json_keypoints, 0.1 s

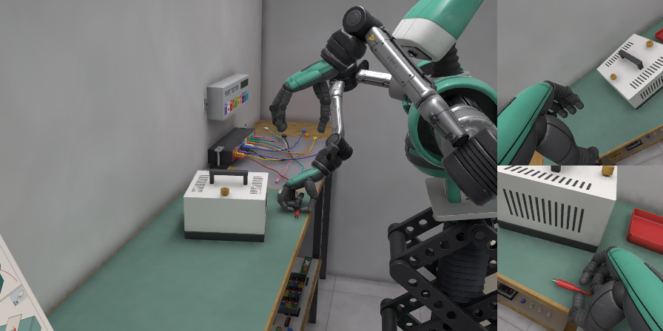R 412 60 -4, -4 45 -89, 100 8 -1, 5, tips 18 33 106, 18 61 107, 6 43 74, -10 40 66, -21 39 59. L 373 332 308, 0 0 -100, -100 0 0, 61, tips 15 -9 125, 21 -85 126, 4 -85 125, -12 -86 122, -27 -87 110. Base. Camera 247 1326 538, 22 -93 -30, -97 -23 1
{"right": {"points": [416.8, 6.1, 103.3, 399.8, 59.1, -3.7, 424.3, 61.0, -3.9], "thumb": [17.6, 32.7, 106.0], "index": [18.2, 61.1, 107.3], "middle": [6.1, 43.3, 74.2], "ring": [-9.9, 40.0, 65.6], "little": [-21.0, 39.3, 59.3]}, "left": {"points": [373.2, 331.6, 427.6, 332.8, 331.6, 307.6, 413.4, 331.6, 307.5], "thumb": [15.3, -9.2, 124.5], "index": [20.9, -85.0, 125.6], "middle": [4.1, -84.7, 125.3], "ring": [-12.4, -85.6, 121.6], "little": [-27.0, -87.1, 109.5]}, "base": [0.0, 0.0, 0.000]}

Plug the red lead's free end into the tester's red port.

{"right": {"points": [416.9, 6.1, 100.2, 399.1, 58.9, -6.9, 425.4, 60.9, -7.0], "thumb": [17.6, 31.5, 106.5], "index": [18.0, 61.9, 107.6], "middle": [5.9, 43.5, 74.8], "ring": [-10.1, 40.2, 66.0], "little": [-20.6, 39.4, 59.5]}, "left": {"points": [373.2, 331.6, 427.6, 332.8, 331.7, 307.6, 413.5, 331.6, 307.5], "thumb": [15.4, -8.9, 124.5], "index": [20.9, -84.4, 125.6], "middle": [4.1, -84.4, 125.3], "ring": [-12.4, -85.8, 121.6], "little": [-27.0, -87.2, 109.5]}, "base": [0.2, 0.1, 0.000]}
